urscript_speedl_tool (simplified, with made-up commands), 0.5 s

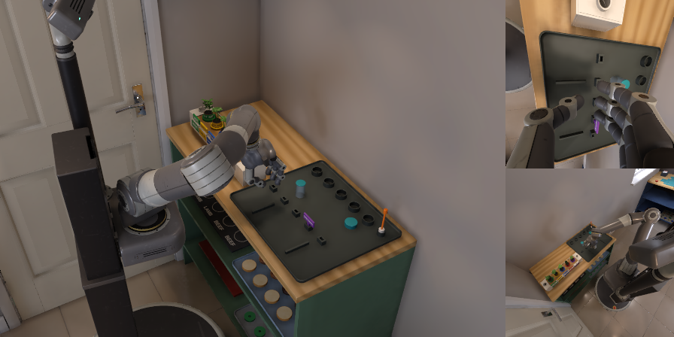R 49 1168 1404, 28 95 17, 81 -32 48, 18, tips 0 -22 176, 30 20 178, 0 20 178, -30 20 178. Base. Camera 1309, 0 62 78, 100 0 0

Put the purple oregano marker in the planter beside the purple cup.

speedl(in_tool([-0.219, 0.074, 0.066, 0.09, 0.00, 0.01]), a=5)
rq_move(224)
set_thumb([0.000, 0.000, 0.000])
set_index([0.000, 0.000, 0.000])
set_middle([0.000, 0.000, 0.000])
set_ring([0.000, 0.000, 0.000])
set_base([0.000, 0.000, 0.000])
